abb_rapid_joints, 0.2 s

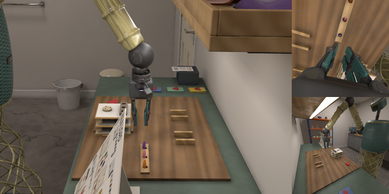R joints 137 -4 -12 105 19 -35 68, 737 -297 119, 1 0 -100, -100 1 -1, 24. Torso joints 655. Base. Camera 703 -1418 660, 4 92 -38, 100 -4 2
MoveAbsJ [137.5,-3.9,-11.9,104.6,19.3,-35.2,68.2], vmax, fine, tool0;
g_MoveTo 24.4;
Set_torso [654.5];
Set_base [0.0,0.0,0.0];

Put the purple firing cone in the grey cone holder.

MoveAbsJ [134.2,-2.0,-12.7,102.4,18.9,-33.6,67.0], vmax, fine, tool0;
Set_base [0.1,0.0,0.0];
